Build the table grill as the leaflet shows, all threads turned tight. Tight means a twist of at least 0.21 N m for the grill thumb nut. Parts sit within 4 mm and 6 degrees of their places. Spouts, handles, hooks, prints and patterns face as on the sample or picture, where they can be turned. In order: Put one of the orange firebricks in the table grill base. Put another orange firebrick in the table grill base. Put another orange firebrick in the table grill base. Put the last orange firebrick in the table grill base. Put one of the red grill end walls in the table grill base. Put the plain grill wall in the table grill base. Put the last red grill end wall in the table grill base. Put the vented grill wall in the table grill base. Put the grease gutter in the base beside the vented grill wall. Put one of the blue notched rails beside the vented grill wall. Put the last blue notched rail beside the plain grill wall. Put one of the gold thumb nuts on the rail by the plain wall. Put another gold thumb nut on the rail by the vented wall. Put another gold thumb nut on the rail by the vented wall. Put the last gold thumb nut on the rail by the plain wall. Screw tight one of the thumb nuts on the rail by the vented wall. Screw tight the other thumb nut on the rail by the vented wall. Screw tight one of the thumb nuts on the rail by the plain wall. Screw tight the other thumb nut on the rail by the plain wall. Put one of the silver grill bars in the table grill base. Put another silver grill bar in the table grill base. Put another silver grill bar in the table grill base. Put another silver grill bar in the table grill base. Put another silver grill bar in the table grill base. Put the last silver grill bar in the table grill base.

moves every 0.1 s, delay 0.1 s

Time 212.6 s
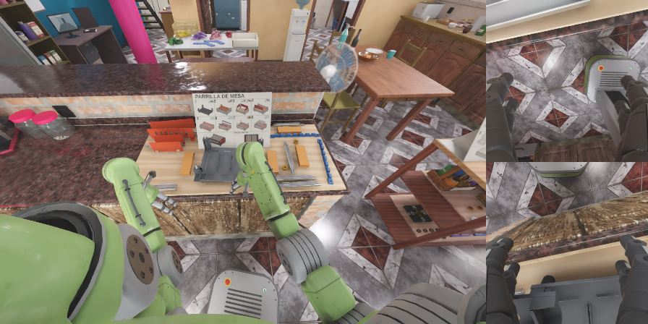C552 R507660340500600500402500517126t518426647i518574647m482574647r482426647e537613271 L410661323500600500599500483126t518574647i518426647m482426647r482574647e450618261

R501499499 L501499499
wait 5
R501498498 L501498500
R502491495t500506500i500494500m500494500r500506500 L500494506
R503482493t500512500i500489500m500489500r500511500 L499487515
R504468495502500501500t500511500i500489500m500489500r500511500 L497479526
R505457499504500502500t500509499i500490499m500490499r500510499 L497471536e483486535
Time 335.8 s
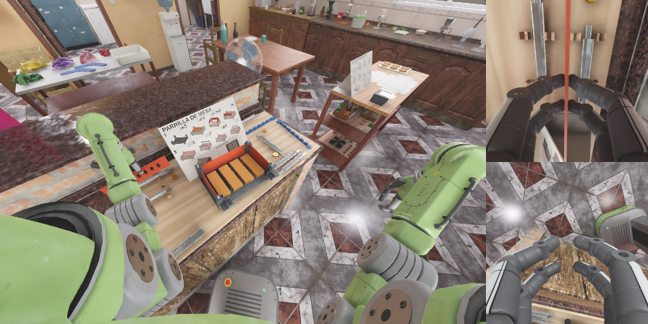C552 R632636314500600500451500413016t518484647i518516647m482516647r482484647e580599262 L387640352497600504435495576000t518506646i518493646m482493646r482506646e430604289

L544484485506500502500
L547487499505500501500
L547490515
L546492526501500499500
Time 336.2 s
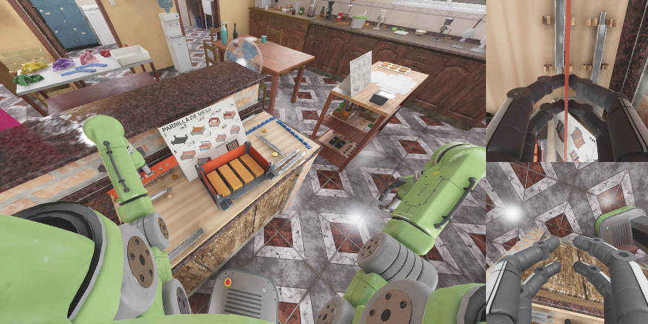C551 R632636314500600500451500413016t518484647i518516647m482516647r482484647e579599263 L404632347492599514436484575000t518506646i518493646m482493646r482506646e441606278

L543493534500500498500
L541494536500501497500
L539493536500501497500
L540492535500500497500
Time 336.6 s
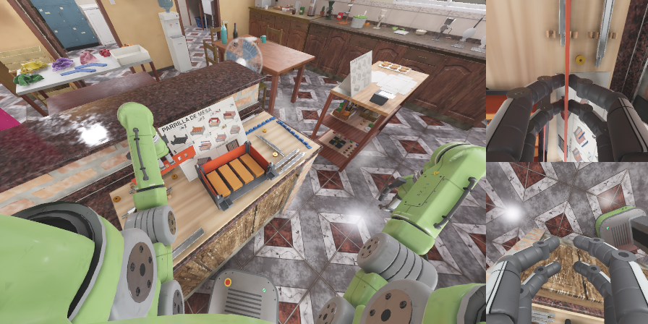C552 R632636314500600500451500413016t518484647i518516647m482516647r482484647e579599263 L422630360493599514436485575000t518506646i518493646m482493646r482506646e445602284

L542492534499500497500
L544492532499500497500
L547491527498500498500
L549491521497500498500
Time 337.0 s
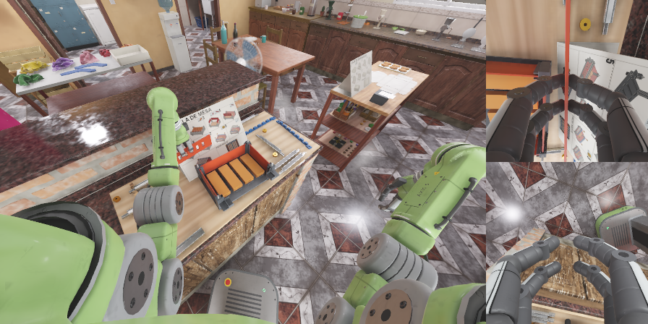C552 R632636314500600500451500413016t518484647i518516647m482516647r482484647e579599263 L440628374497599511435489576000t518506646i518493646m482493646r482506646e449595296

L552490512497500498500
L553491504496500499500
L554493497496500499500
L552496494496500499500
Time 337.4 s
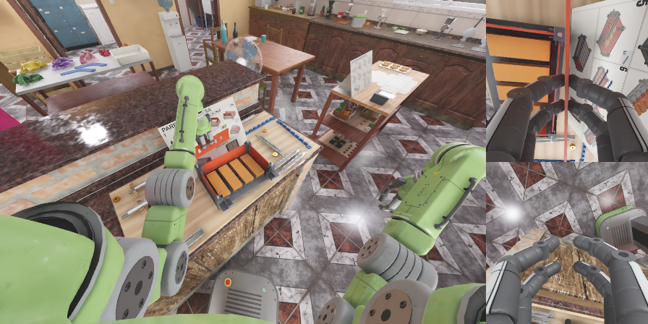C552 R632636313500600500451500413016t518484647i518516647m482516647r482484647e579599262 L461625380499600506435495576000t518506646i518493646m482493646r482506646e457587303

L545502494496500499500
L534508495
L520509497499500499500
L508506498
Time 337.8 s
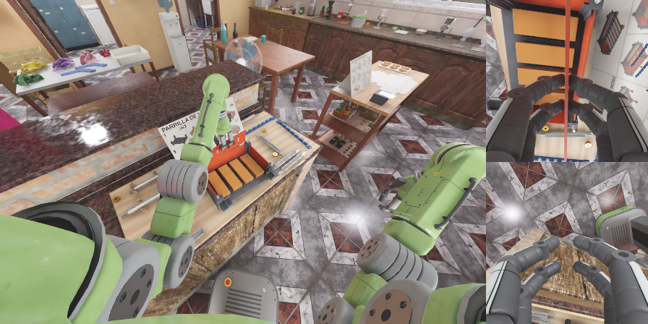C552 R631636314500600500451500413016t518484647i518516647m482516647r482484647e579599262 L480626379499600500435499576000t518506646i518493646m482493646r482506646e465584305

L501500499
L499499498
hold
hold
